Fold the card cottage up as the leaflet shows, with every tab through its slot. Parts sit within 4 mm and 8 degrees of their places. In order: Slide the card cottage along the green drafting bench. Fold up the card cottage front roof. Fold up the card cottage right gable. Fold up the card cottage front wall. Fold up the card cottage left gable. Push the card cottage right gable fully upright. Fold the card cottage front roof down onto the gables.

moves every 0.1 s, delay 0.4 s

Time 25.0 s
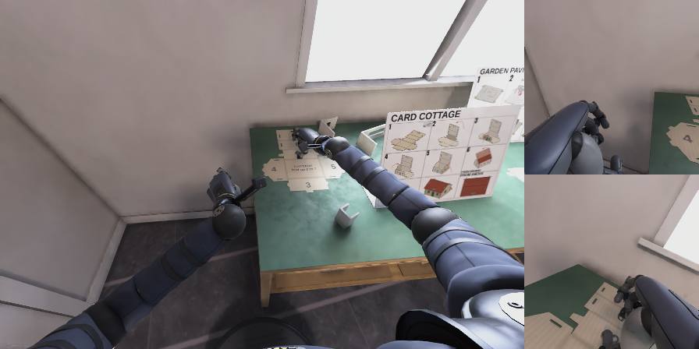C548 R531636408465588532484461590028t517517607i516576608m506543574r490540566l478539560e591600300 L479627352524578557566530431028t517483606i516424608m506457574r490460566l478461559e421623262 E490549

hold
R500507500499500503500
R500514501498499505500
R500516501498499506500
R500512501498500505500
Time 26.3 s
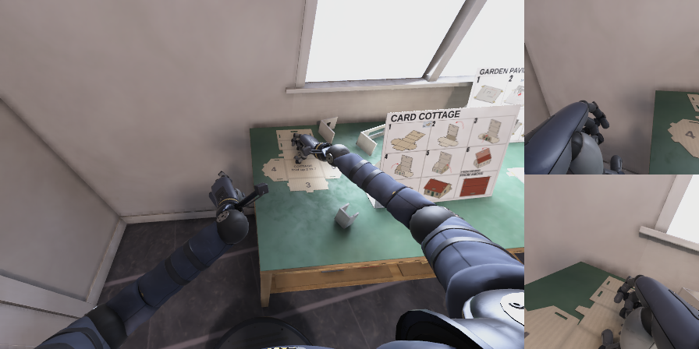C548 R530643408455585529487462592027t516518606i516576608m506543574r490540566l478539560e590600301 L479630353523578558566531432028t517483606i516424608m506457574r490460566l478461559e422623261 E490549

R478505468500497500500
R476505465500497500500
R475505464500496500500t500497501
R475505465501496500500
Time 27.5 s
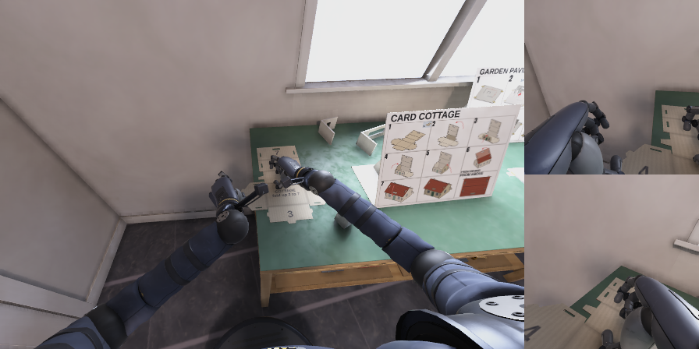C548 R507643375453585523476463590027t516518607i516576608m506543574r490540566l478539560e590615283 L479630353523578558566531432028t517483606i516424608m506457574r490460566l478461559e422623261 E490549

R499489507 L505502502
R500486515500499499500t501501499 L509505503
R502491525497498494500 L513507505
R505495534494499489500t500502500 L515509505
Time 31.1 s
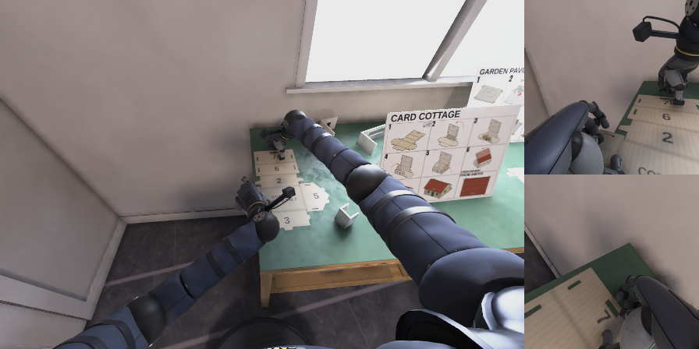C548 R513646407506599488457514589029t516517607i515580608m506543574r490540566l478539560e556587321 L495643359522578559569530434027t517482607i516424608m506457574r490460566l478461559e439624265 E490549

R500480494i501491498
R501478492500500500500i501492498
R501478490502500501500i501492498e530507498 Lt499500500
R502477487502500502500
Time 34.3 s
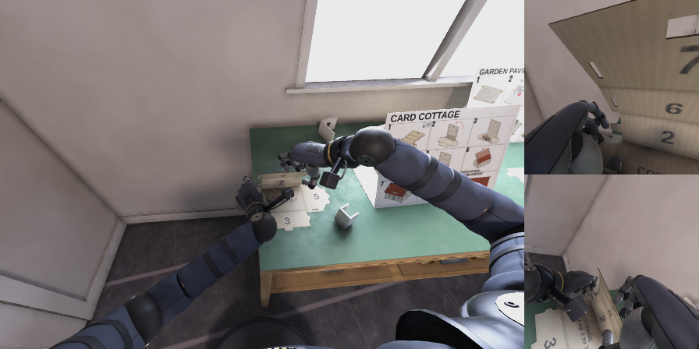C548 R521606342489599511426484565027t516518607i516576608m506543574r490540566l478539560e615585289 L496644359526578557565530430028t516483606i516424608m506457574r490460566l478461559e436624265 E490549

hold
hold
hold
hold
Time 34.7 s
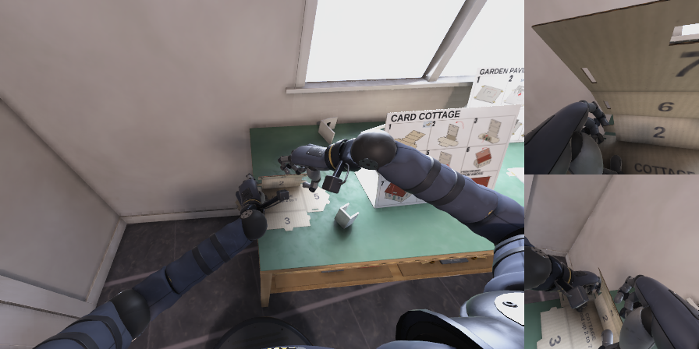C548 R521606340488599510425484564027t516518607i516576608m506543574r490540566l478539560e615585288 L498644360535578552552530420028t516483606i516423608m506457574r490460566l478461559e430622267 E490549

hold
R500501502
hold
Lt497499500
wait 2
R499495510499501499500 L499505501
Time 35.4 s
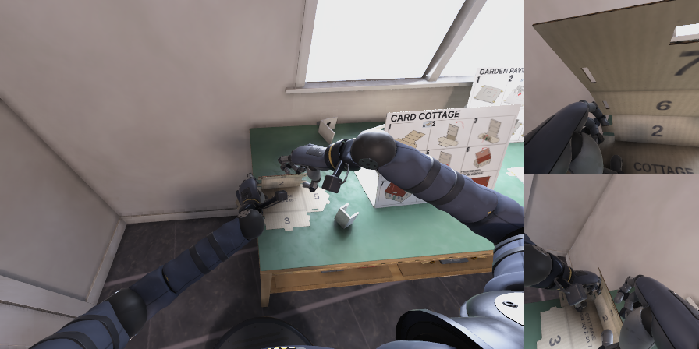C548 R521606341488599510425485564027t516518607i516576608m506543574r490540566l478539560e615585289 L499644360536578551550530419028t517483606i516423608m506457574r490460566l478461559e429622267 E490549

R498490521
R497488529498501498500
R498486529497502497500
R501479517499500499500 Lt496500500
R506474501502496502500
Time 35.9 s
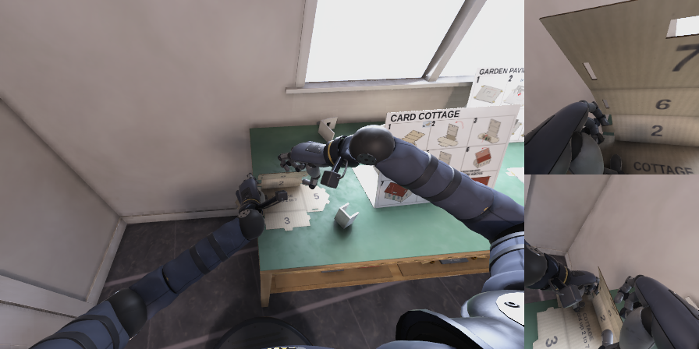C548 R521605344489599510425485565027t516518607i516576608m506543574r490540566l478539560e614585290 L499644360536578551550530419027t517482607i516423608m506457574r490460566l478461559e429622267 E490549

R514478485503490504500
R520487475502484504500 Lt496499499i499501499
R522498471501482503500
R522507472500481503500 Li500502499
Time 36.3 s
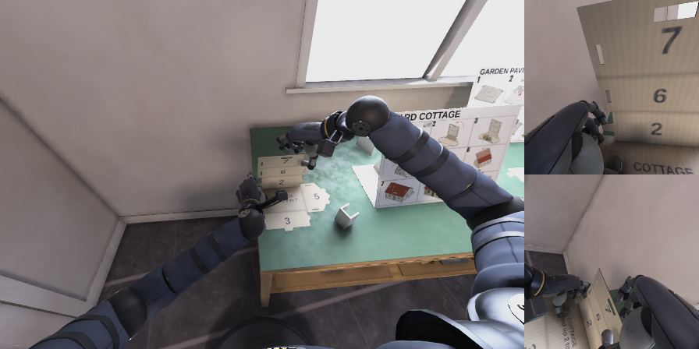C548 R521597352491599508425488565027t516518607i516576608m506543574r490540566l478539560e608584298 L499644360536578551550530419028t517483607i516423608m506457574r490460566l478461559e429622267 E490549

R523521478497483503500
R523535487494487503500
R519546500491493503500
R514551511488499502500
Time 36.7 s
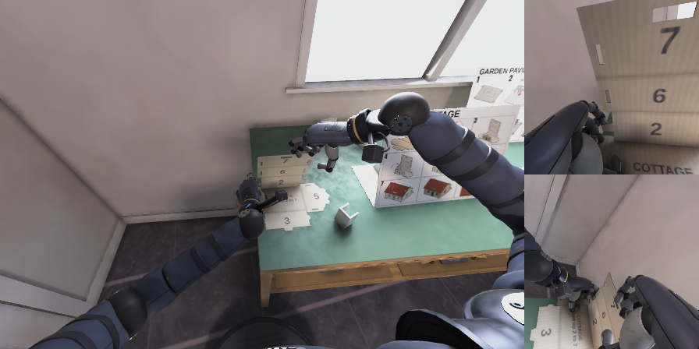C548 R529593341484598508413482546027t516518607i516576608m506543574r490540566l478539560e618578289 L499643360536578551550530419028t516482606i516423608m506457574r490460566l478461559e429622267 E490549

R510553517488502501500
R508553519489504500500 Lt497500500i500502500
R508551519491504499500
R509547516494503498500
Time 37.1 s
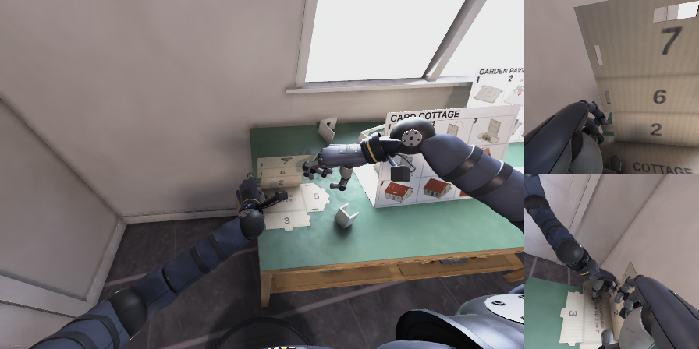C548 R538608337479598496408482533027t516518607i516576608m506543574r490540566l478539560e625576278 L499643360536578551550530419027t516482606i516423607m506457574r490460566l478461559e429622267 E490549

R509537511501500496500e494509502
R509527505508498495500
R509517501513496494500
R508510497514495494500
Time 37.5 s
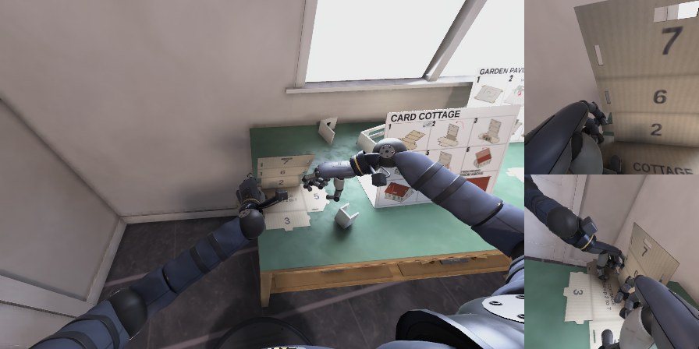C548 R542631344478596481409487540027t516518607i516576608m506543574r490540566l478539560e619587280 L499643360536578551550530419027t516483606i516424608m506457574r490460566l478461559e429622267 E490549

R505504498510497496500
R501501500504499498500 Lt498499499i500501499
hold
Lt498499500
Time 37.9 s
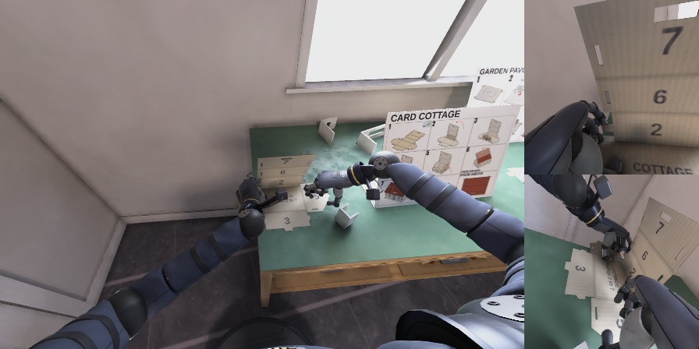C548 R546641346486599493407489535027t516518607i516576608m506543574r490540566l478539560e618589279 L499643360536578551550530419027t516483606i516424608m506457574r490460566l478461559e429622267 E490549

hold
R500501500
R499506501
R499510501
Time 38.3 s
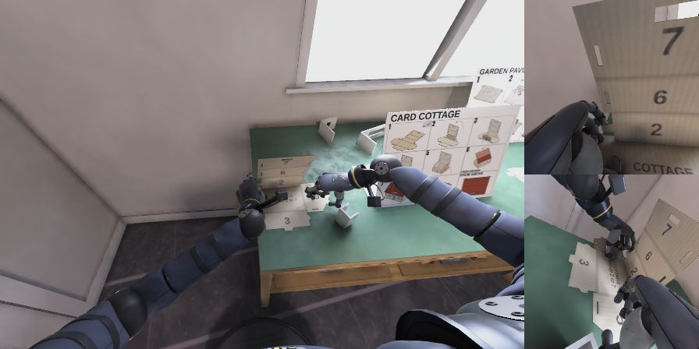C548 R547642346489599499406490533027t516518607i516576608m506543574r490540566l478539560e620588277 L499644360536578551550530419027t516482606i516424607m506457574r490460566l478461559e429622267 E490549

R498510501
R498509501 Lt497500499
R499508501
R499508501 Li500501500
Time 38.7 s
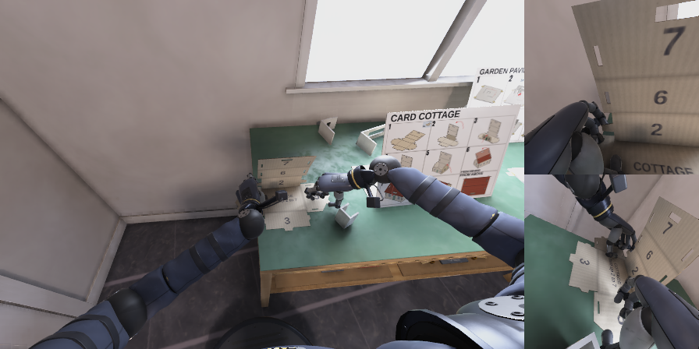C548 R546643346489599499406490533027t516518607i516576608m506543574r490540566l478539560e620588277 L499644360536578551550530419027t517482607i516424607m506457574r490460566l478461559e429622267 E490549

R497506502
R495506503t499500500 Lt497500500i500500501
R494506503 L499505501
R494505502 Lt497500500i500501500
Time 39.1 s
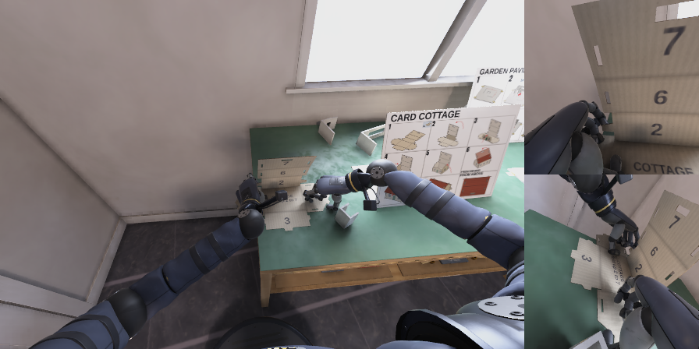C548 R546646346489599499406490533027t517518607i516576608m506543574r490540566l478539560e619590278 L499644360536578551550530419027t516482606i516424607m506457574r490460566l478461559e429622267 E490549

R494503501t498500500
R495500501
R496497501
R496495501t499502499 Li500501499
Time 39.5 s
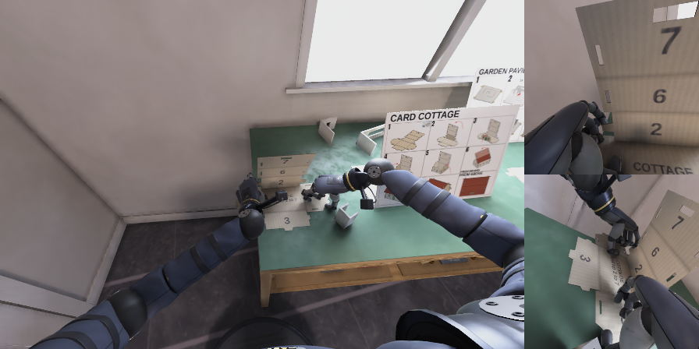C548 R545646348490599499406491533028t517517607i516576608m506543574r490540566l478539560e618591279 L499644360536578551550530419027t516482606i516423608m506457574r490460566l478461559e429622267 E490549

R496492500t500503499
R497491500 Li500501499
R497491501
R497492501t501500500
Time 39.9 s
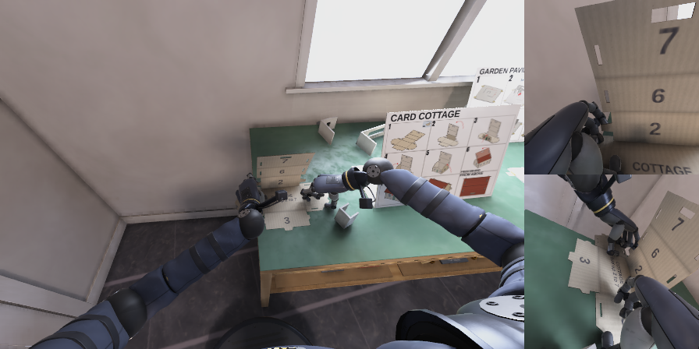C548 R544646347489599498406491533029t515516607i516576608m506543574r490540566l478539560e617591279 L498643360536578551550530419027t516482606i516423608m506457574r490460566l478461559e429622267 E490549

R497492500
R497493500500499500500
R496493500 L500506501500501501500t498501500i500502500
R496494500 L500506501499503501500
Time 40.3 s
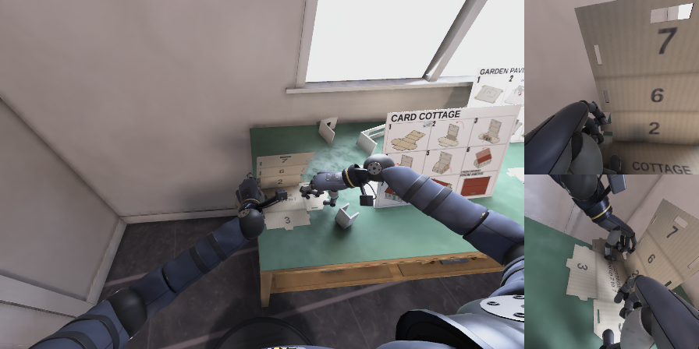C548 R543642347489599499406490533026t515518606i516576608m506543574r490540566l478539560e618590279 L499643360536578551550530419027t516482606i516423607m506457574r490460566l478461559e429622267 E490549

hold
L500505500
R500500501 Lt498500500
Li500501500
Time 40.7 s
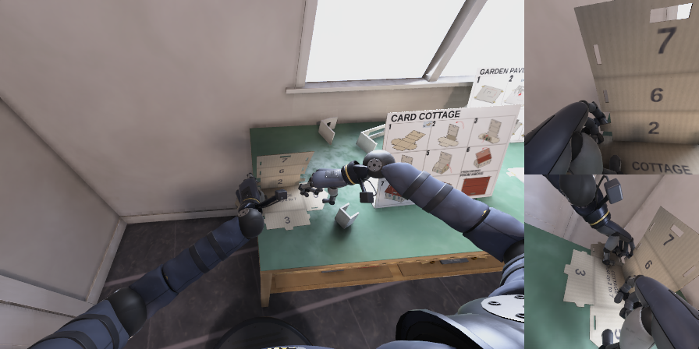C548 R541639347489599499406490532027t516518607i516576608m506543574r490540566l478539560e618589280 L499644360537578550549529418027t516483606i516424607m506457574r490460566l478461559e429622267 E490549

R501501501
R507505502501505500500 Lt499500500
R512508503503510499500
R513509503504510498500
R511507503503508499500 Li500500499
R507504502501505500500
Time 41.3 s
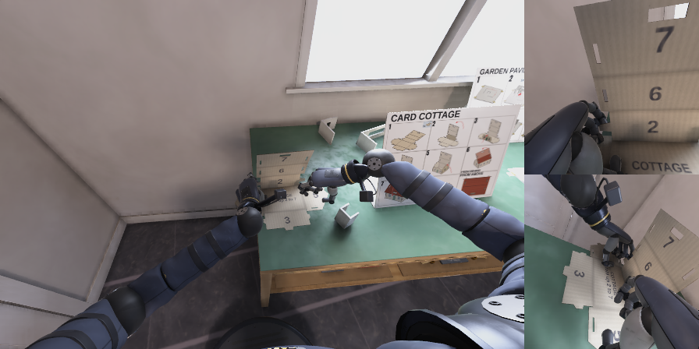C548 R541638347489599499406490532027t516518607i516576608m506543574r490540566l478539560e618589280 L499644360537579549548528417027t516483606i516424608m506457574r490460566l478461559e428621268 E490549

L500505500
Li500501500
Lt499501500
R500501501
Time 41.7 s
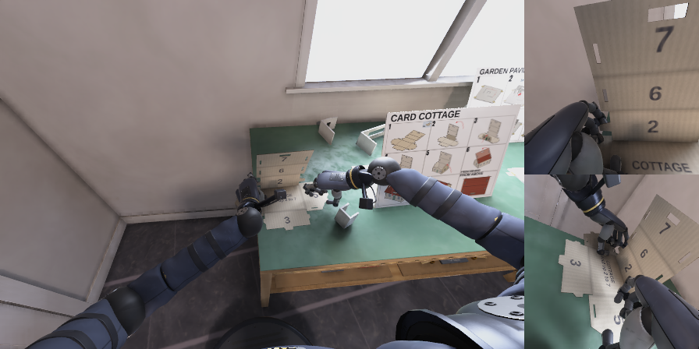C548 R546641348491599504411490544027t516518607i516576608m506543574r490540566l478539560e621587276 L499644360537579549548529417027t516482606i516424607m506457574r490460566l478461559e428621268 E490549

R499506501
R498510501
R498510501
R499509501
R499509501 Li500501500
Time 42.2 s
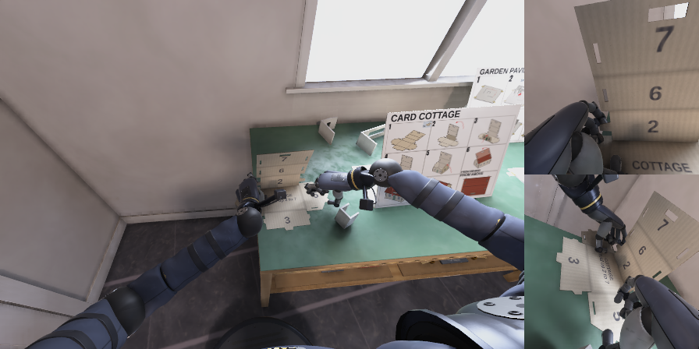C548 R547642349491599505412490545027t516518607i516576608m506543574r490540566l478539560e621587276 L499644360538579549548529417027t516483606i516424607m506457574r490460566l478461559e428621268 E490549

R499508501
R498506501
R497506502500500500500 Li500501500
R496506503t500499500
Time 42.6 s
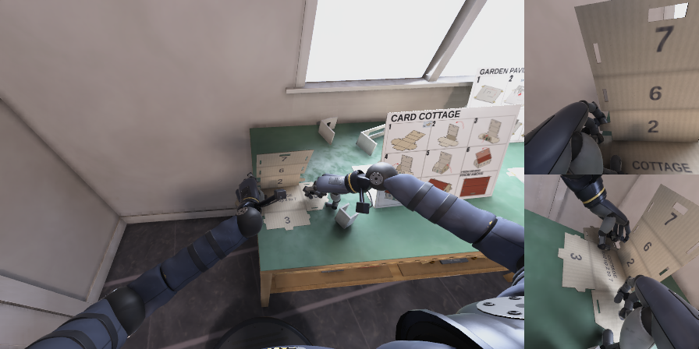C548 R546646349491599504411490545027t516518607i516576608m506543574r490540566l478539560e620589276 L499644360537579549548529417027t516483606i516424607m506457574r490460566l478461559e428621268 E490549

R495506502
R495505501
R495505500
R495503501t500501500
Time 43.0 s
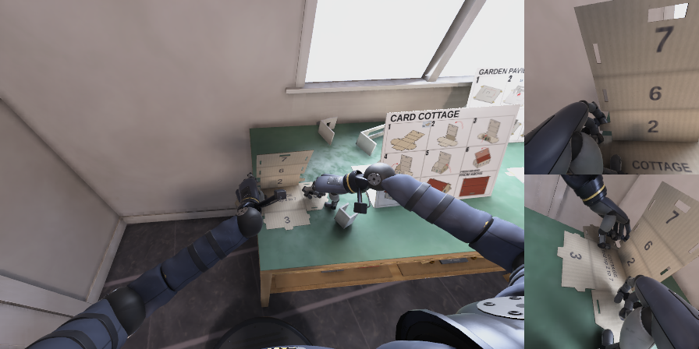C548 R545647350491600505412490546027t516518606i516576608m506543574r490540566l478539560e619590277 L499644361537579549548529417027t516482606i516424608m506457574r490460566l478461559e428622268 E490549

R495500501
R495497501t500502499
R495495500t501503499 Lt500502500
hold
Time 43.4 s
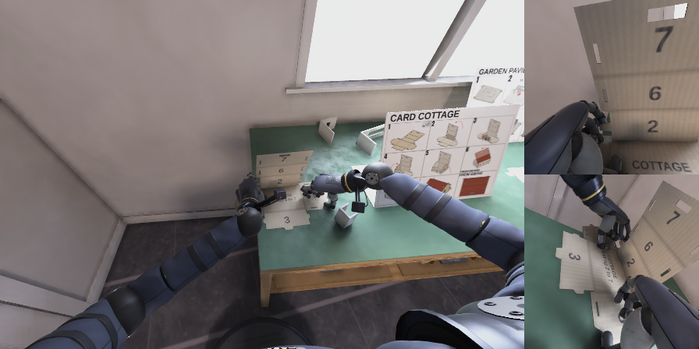C548 R544646350492600505412491546029t516516607i516576608m506543574r490540566l478539560e618590277 L499644361537579549548529417027t516482606i516424608m506457574r490460566l478461559e428622268 E490549

R496498500t502504498
hold
hold
R496496501t502504498
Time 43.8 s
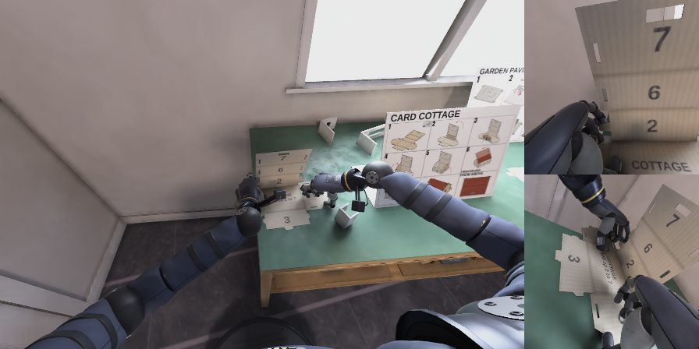C548 R544645350491600505411490545029t515516607i516576608m506543574r490540566l478539560e618590277 L498644360537579549548529417028t516483607i516424608m506457574r490460566l478461559e428621268 E490549

R495493501
R494492500
R494492500t502504498
R493491500
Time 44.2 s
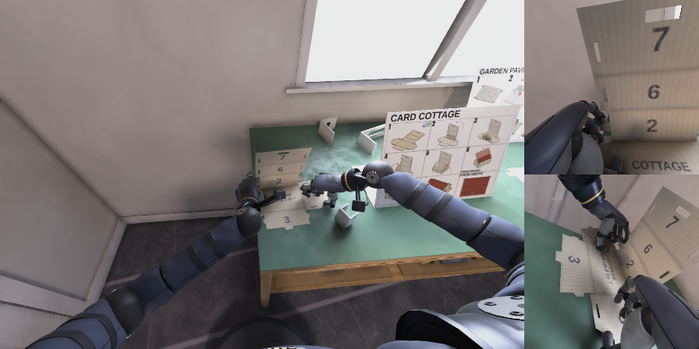C548 R544645350491600505411490545028t515517607i516576608m506543574r490540566l478539560e619590277 L498644360537579549548529417028t517483607i516424608m506457574r490460566l478461559e428621268 E490549

R493492500t501503498
R493495500t501503498
Lm500500499
R498501501t500499500 Lt499501499
